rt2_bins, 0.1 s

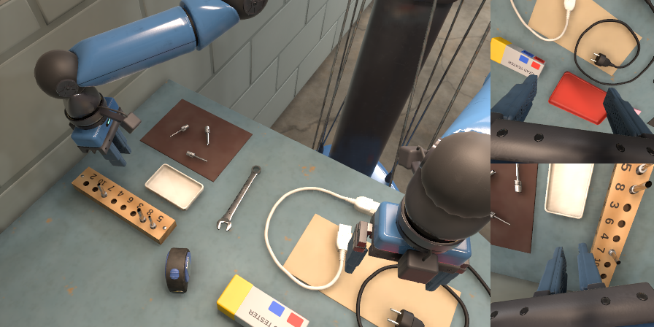R 381 -537 88, -8 15 -99, 100 4 -7, 20. L 562 -42 229, 0 0 -100, 0 100 0, 94. Base. Camera 799 -189 745, -57 -12 -82, -23 97 1

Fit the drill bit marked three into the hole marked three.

0 119 132 127 134 131 140 201 128 128 128 128 128 128 0 128 128 128
